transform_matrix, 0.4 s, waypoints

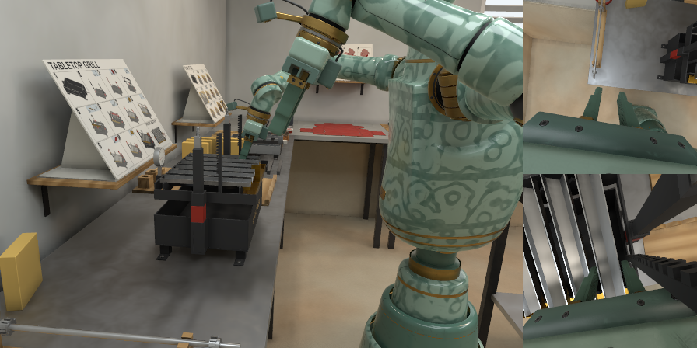R 533 -175 190, 31 0 -95, 0 -100 0, 42. L 397 431 388, 39 2 -92, -10 -99 -7, 28. Base. Camera 365 1053 484, 9 -96 -27, -99 -10 3
right matrix: 0.952 0.005 0.306 0.533 0.006 -1.000 -0.002 -0.175 0.306 0.004 -0.952 0.190; gripper: 0.042
left matrix: 0.917 -0.099 0.386 0.397 -0.117 -0.993 0.023 0.431 0.381 -0.066 -0.922 0.388; gripper: 0.028
base: 0.000 0.000 0.000

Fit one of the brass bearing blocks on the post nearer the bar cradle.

right matrix: 0.952 0.005 0.307 0.532 0.006 -1.000 -0.001 -0.175 0.307 0.003 -0.952 0.202
left matrix: 0.917 -0.099 0.386 0.397 -0.117 -0.993 0.023 0.431 0.381 -0.066 -0.922 0.389
